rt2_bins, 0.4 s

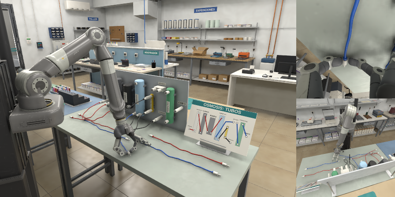R 476 -31 6, 12 -31 -94, 98 17 6, 15, tips 0 -21 157, 30 126 155, 0 17 160, -30 124 157. Base. Camera 224 -1013 670, 34 89 -31, 93 -36 -1

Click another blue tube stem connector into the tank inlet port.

0 128 128 128 128 128 128 240 128 128 127 128 129 127 128 126 127 128 128 128 128 128 128
